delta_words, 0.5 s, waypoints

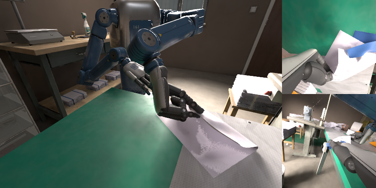R 46 360 699, 37 93 4, 61 -21 -76, 42, tips 79 147 106, 38 204 137, 6 218 145, -25 206 139, -57 174 121. L 181 262 341, 92 33 -21, 39 -80 45, 0, tips 17 -57 177, 24 -74 179, 9 -64 89, -14 -61 80, -31 -59 72. Camera 1062, 0 49 87, 100 0 0

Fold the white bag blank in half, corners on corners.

R right 0 tipaway 0 close 1t500500500i500500500m500500500r500500500l500500500 L right 4 up 8 away 3 tipaway 4 ccw 2 tipright 9t506486496i502515495m500500500r500500500l501500500
